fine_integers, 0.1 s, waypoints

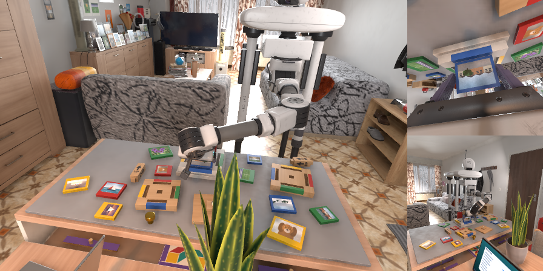R 642 -302 89, -72 1 -70, -1 -100 0, 91. Base. Camera 1383 -184 568, -88 -13 -46, -16 99 3
64234,-30234,8857,-28910,68,12184,9063,0,0,0

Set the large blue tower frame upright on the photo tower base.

64237,-30230,8688,-28951,-42,12199,8087,-7,37,1
